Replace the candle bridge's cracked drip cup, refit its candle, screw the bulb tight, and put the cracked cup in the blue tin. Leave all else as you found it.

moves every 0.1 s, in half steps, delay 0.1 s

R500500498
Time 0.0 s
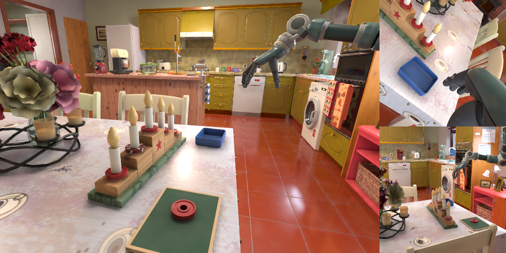C517 R568520440501600499401501512096t515488623i521606624m504606625r487607622l472604602e655481389

hold
Ri501500500r500489501l500498501
Ri502500500m501500500r500458494l502476507
Ri502500500m502500500r502437467l506446496
Rm502500500r503451448l507440468
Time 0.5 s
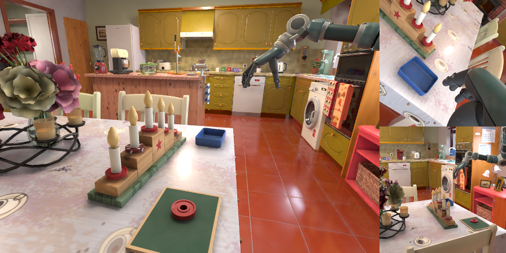C517 R568520440501600499401501512096t515488623i522605624m504606625r487589622l472597606e655481389

Rl505463455
Rl501490466
Rl500500486
Rr500500495l500501494
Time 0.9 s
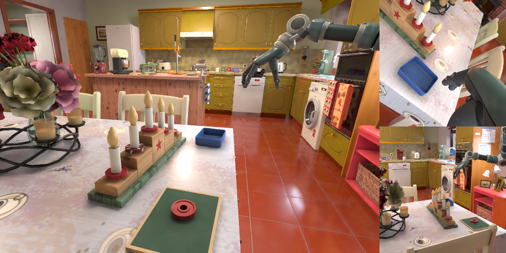C517 R568520440501600499401501512096t515488623i523606624m506606625r490540571l478538564e655481389

B504501500
Rr500500498 B514502500
Rr500500499 B528504500
B541506500
